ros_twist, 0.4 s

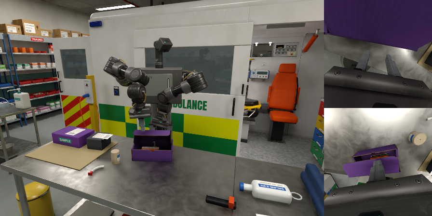R 593 -39 213, -10 11 -99, 2 -99 -11, 0. L 381 8 75, 20 -26 -94, 1 -96 27, 44. Base. Camera 1542 139 586, -96 -8 -26, -8 100 -1

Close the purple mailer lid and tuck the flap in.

right_twist: {linear: {x: -0.006, y: 0.017, z: -0.036}, angular: {x: 0.00, y: 0.00, z: 0.00}}
right_gripper: {position: 0.000}
left_twist: {linear: {x: 0.035, y: -0.033, z: -0.022}, angular: {x: 0.00, y: 0.00, z: 0.00}}
left_gripper: {position: 0.044}
cmd_vel: {linear: {x: 0.000, y: 0.000}, angular: {z: 0.000}}
